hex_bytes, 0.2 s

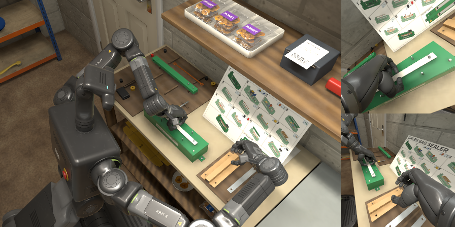R 238 1050 654, -46 86 23, 17 -17 97, 35, tips 15 22 124, 21 72 125, 4 72 125, -12 73 122, -28 74 109. L 26 1136 857, 0 100 -7, -76 -4 -65, 6, tips 18 -31 107, 18 -60 108, 7 -45 64, -10 -42 57, -21 -42 52. Base. Camera 2000, 0 77 63, 100 0 0

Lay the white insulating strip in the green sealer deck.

800800800800800800A2A800800800800800800800800800800800800800800800800800800800800800F457FB82D80E7F77CA816800800800800800800800800800800800800
